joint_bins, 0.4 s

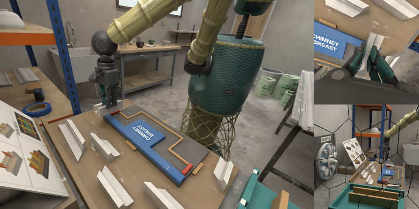R joints 140 -6 -54 113 45 -54 -47, 554 -581 140, 1 0 -100, -47 -88 0, 14. Torso joints 538. Camera 1048 -313 447, -86 -11 -49, -18 98 8

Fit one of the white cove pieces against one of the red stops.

108 111 106 134 157 109 239 0 129
